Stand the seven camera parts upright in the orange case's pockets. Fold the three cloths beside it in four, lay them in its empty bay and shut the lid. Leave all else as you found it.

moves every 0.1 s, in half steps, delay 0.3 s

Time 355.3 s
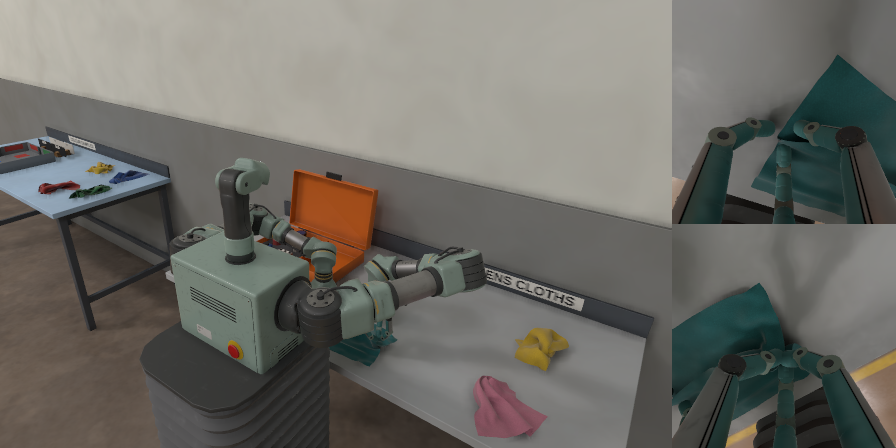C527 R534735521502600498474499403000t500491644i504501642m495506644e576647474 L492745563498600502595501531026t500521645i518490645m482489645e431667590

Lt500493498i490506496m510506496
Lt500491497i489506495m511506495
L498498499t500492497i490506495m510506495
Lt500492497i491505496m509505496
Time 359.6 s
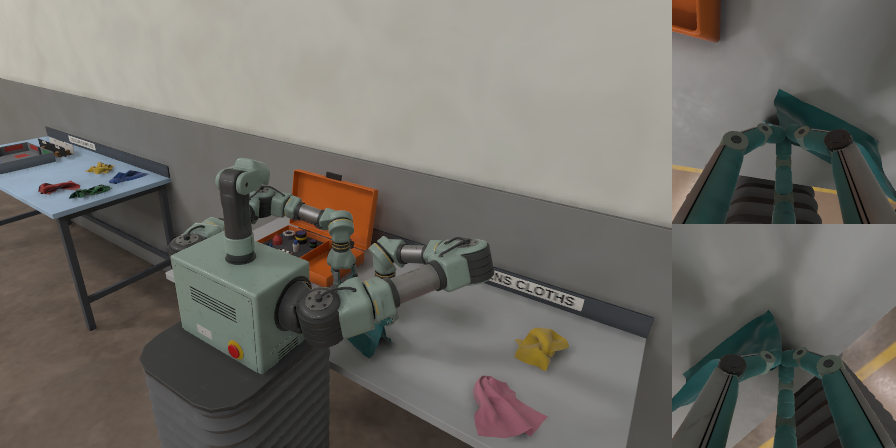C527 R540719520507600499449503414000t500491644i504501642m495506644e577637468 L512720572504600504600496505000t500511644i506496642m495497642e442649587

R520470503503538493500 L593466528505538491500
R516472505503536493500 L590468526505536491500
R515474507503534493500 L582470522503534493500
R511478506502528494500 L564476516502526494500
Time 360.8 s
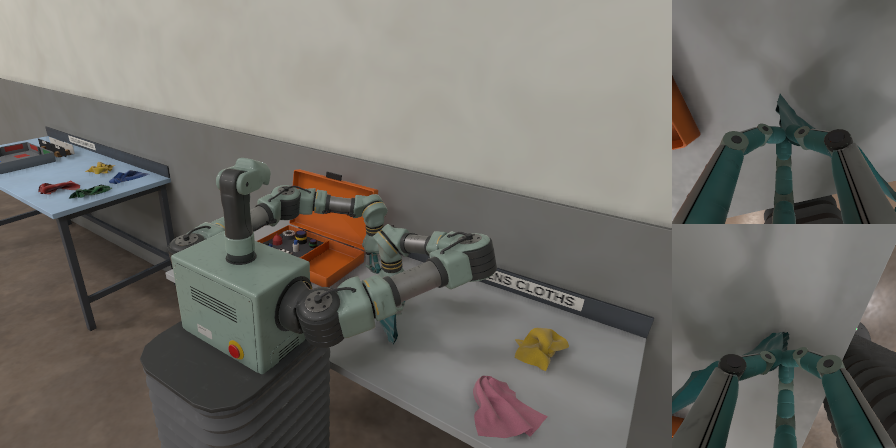C527 R547711521514599499421511440000t500491644i504501642m495506644e577633466 L540711580514599504593489465000t500511644i505496642m495497642e461646575

hold
hold
hold
hold
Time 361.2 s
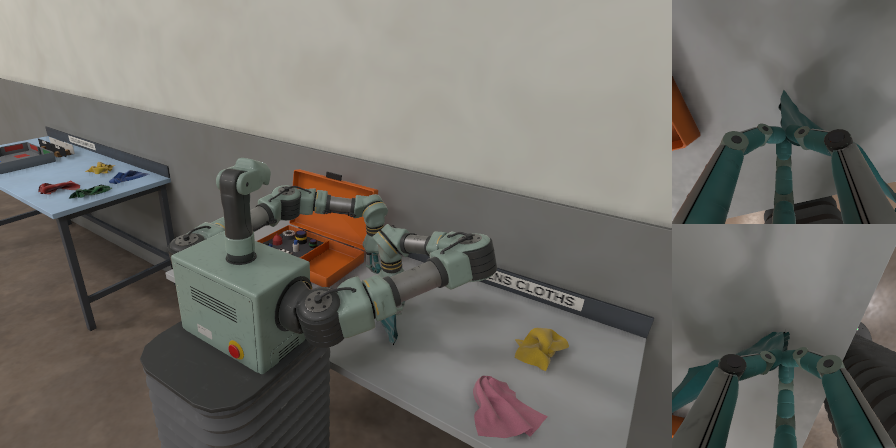C527 R547711521514599499421511440000t500491644i504501642m495506644e577633466 L541711580514599504593489465000t500511644i505496642m495497642e462646575

L496496499
hold
hold
hold
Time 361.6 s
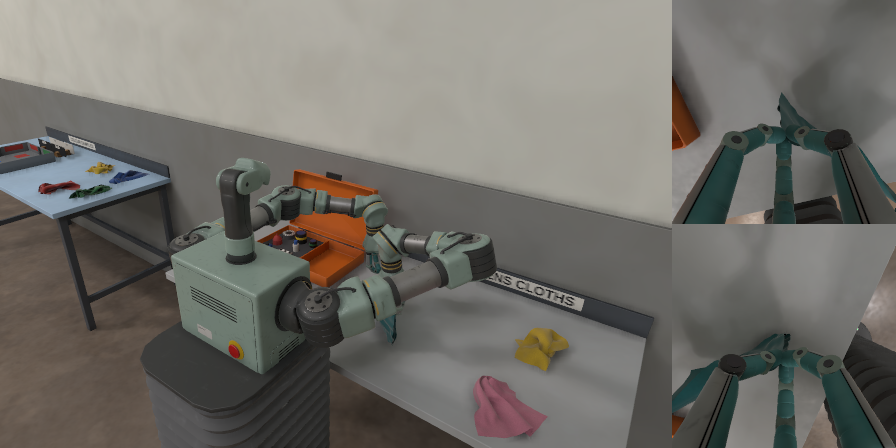C527 R547711521514599499421511440000t500491644i504501642m495506644e577633466 L541711580514599504593489466000t500511644i505496642m495497642e462646575

hold
hold
hold
hold
hold
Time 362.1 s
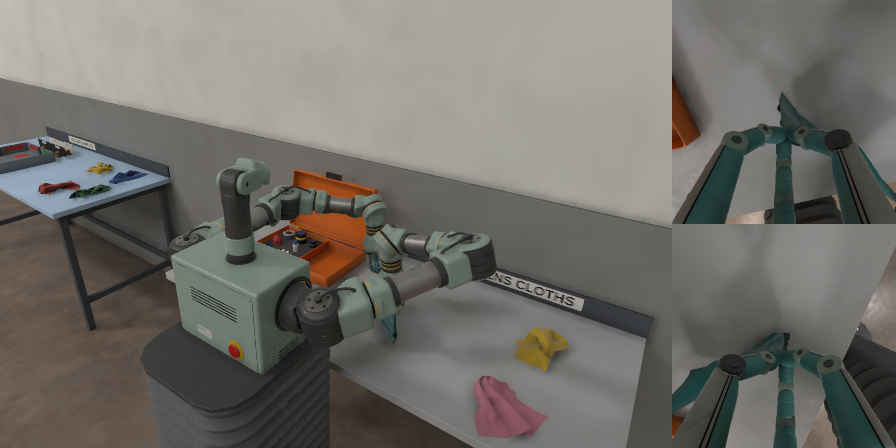C527 R547711521514599499421511440000t500491644i504501642m495506644e577633466 L540711580514599504593489466000t500511644i505496642m495497642e462646575

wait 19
R495500506 L494502508
R493506515 L492506517
R488512524 L489512527
R486516530 L484518533
R479520529 L478522531
R471524523500500497500 L469524526500500497500
R463524511501500496500 L462524516501500496500
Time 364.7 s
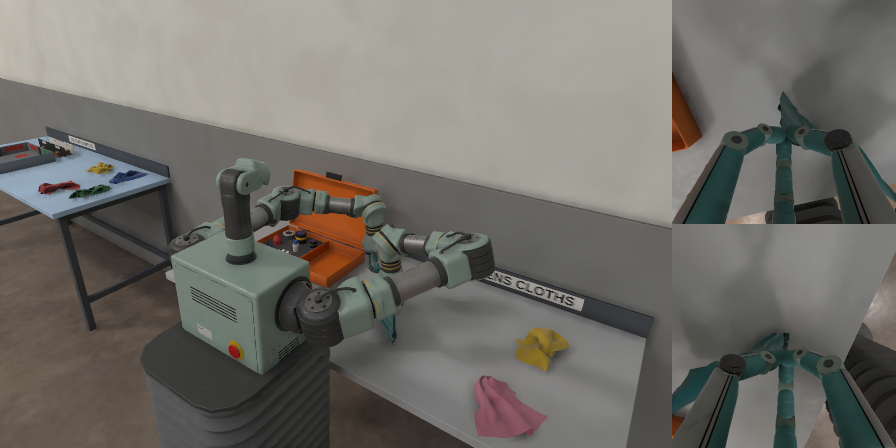C527 R546712524514599499421511440000t500491644i504501642m495506644e576634470 L540712583514599504593489466000t500511644i505496642m495497642e461647576

R459524503501500493500 L457522506501500493500
R456524498502500491500 L456522501502500491500
R454524494502500491500 L454524497501500493500
R457524493501500493500 L457524496501500493500
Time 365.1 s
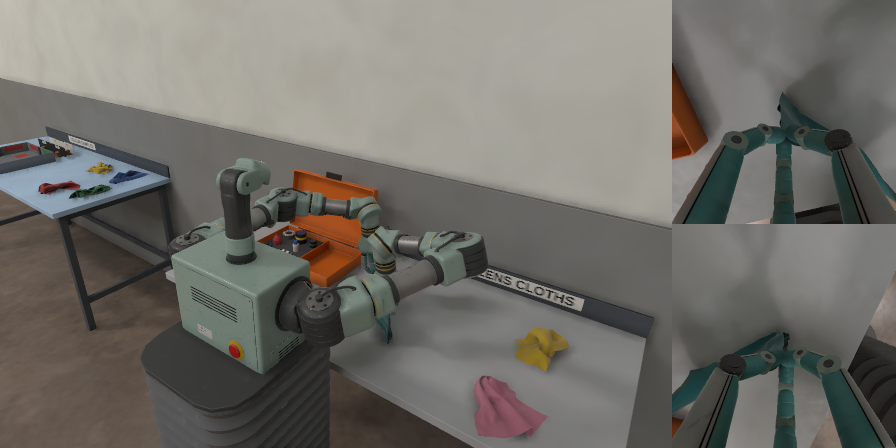C527 R543716527515599499421511440000t500491644i504501642m495506644e575636474 L536716587514599504593488466000t500511644i505496642m495497642e457649579

R457526493501500493500 L458526495501500493500
R458528495501500493500 L458528495499500492500
R458528495502500491500 L458528495500500490500
R458528495502500491500 L457528493500500490500
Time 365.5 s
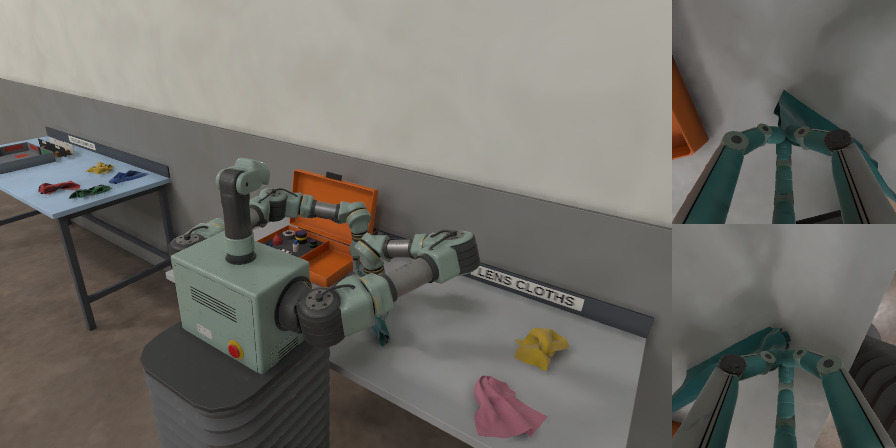C527 R536720526520598499421516440000t500491644i504501642m495506644e572639482 L529720587519598505592484465000t500511644i505496642m495497642e447652585

R459530493500500490500 L459528493500500490500
R459530493500500490500 L459530493500500490500
R461530494502500488500 L461530494500500490500
R461530494502500488500 L461530494500500490500
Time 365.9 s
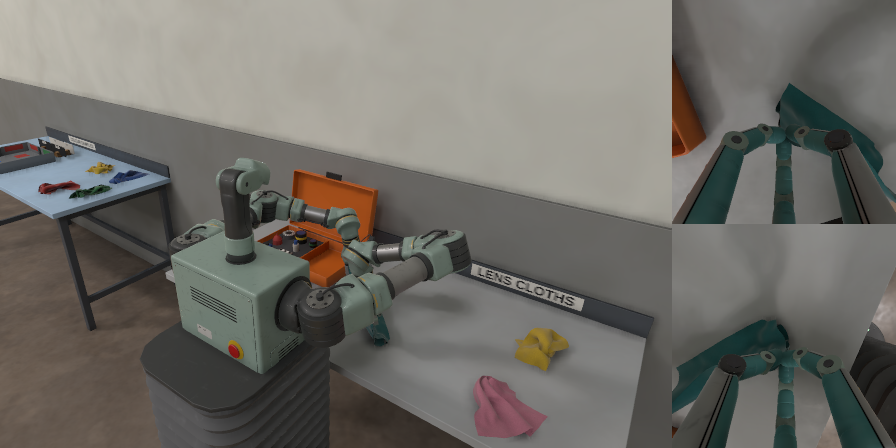C527 R531724526524597500422519440000t500491644i504501642m495506644e569641487 L524724586523597505592480465000t500511644i505496642m495497642e441655588

R461530494503500490500 L459532493500500490500
R461530494502500491500 L459530493502500488500
R461532494502500491500 L459530493502500488500
R459530493500500490500 L461528494502500488500
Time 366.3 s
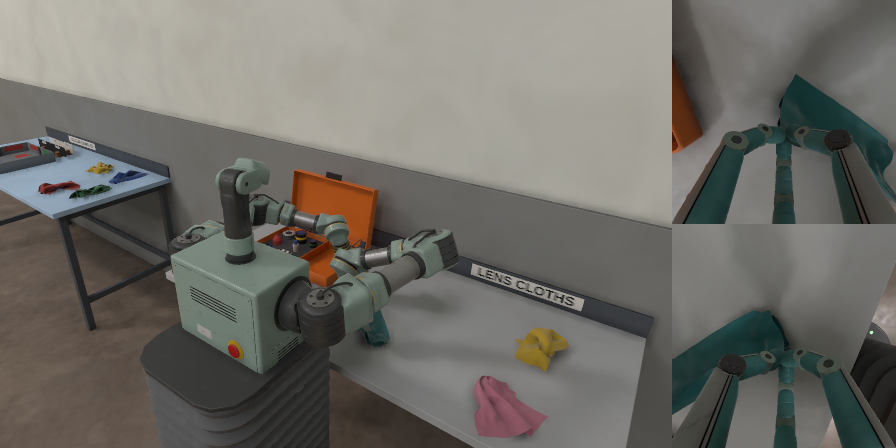C527 R524730525530595501423524441000t500491644i504501642m495506644e563646497 L518730586529596506590475465000t500511644i505497642m495497642e431660591

R461528494502500488500 L462528493500500490500
R462526493500500490500 L464526494502500491500
R467522494501500493500 L465522493
R467520494502500494500 L467520494501500496500
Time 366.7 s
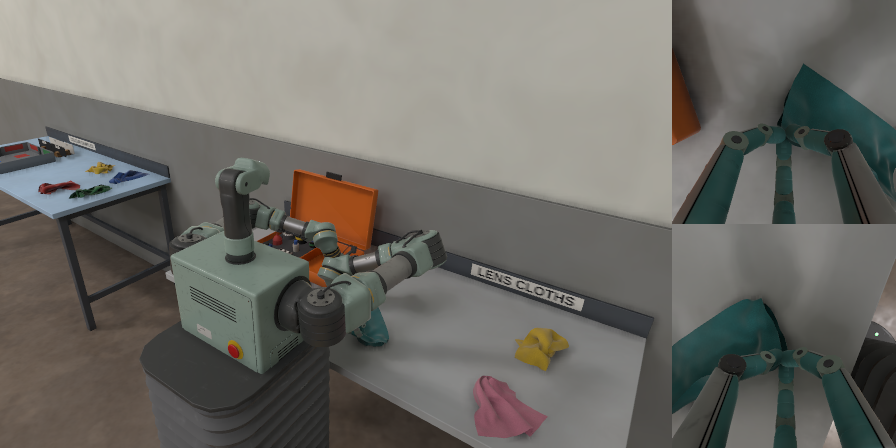C527 R519735525534594501424528441000t500491644i504501642m495506644e558649502 L512735585534594506589470465000t500511644i505497642m495497642e424664593

R468518492501500496500 L467516494501500496500
R467516494501500496500 L467516494501500496500
R467514494501500496500 L467514494501500493500
R468512495501500496500 L469512493
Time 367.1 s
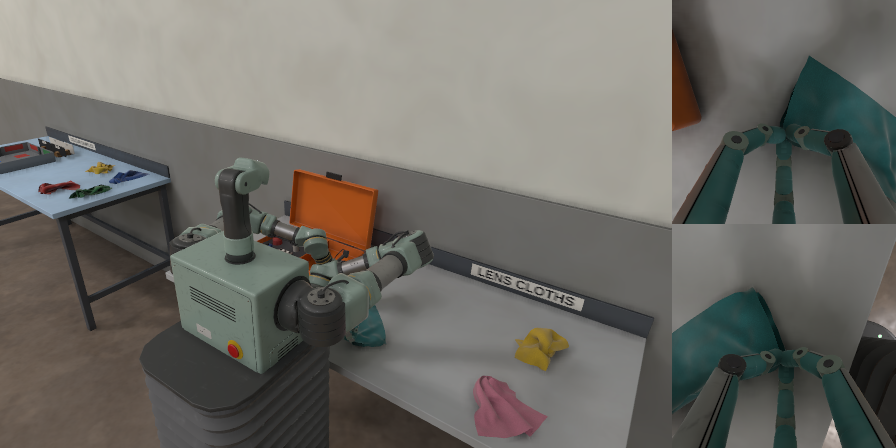C527 R513739524539592502426532441000t500491644i504501642m495506644e550653510 L506739585538592507588467465000t500511644i505497642m495497642e416668593

R474510494501500496500 L474510494501500496500
R483506496 L481504495
hold
hold
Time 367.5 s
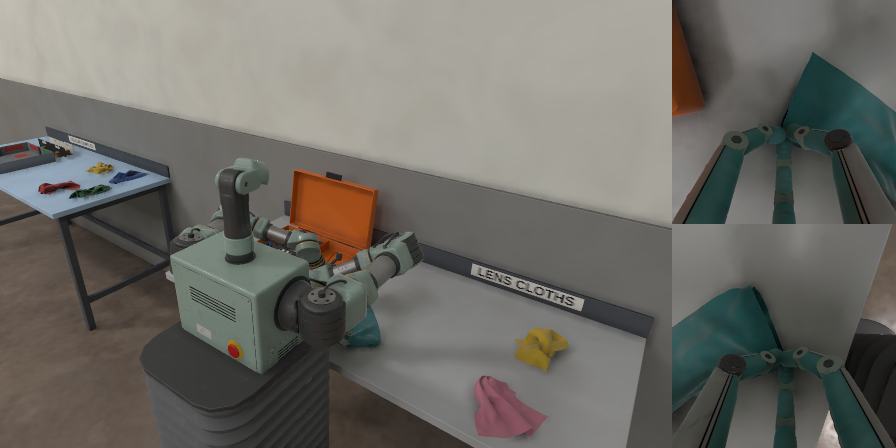C527 R509741523541591502427534441000t500491644i504501642m495506644e546656513 L502741584541591507587464465000t500511644i505497642m495497642e411670594

hold
R500498497
L500498497
hold
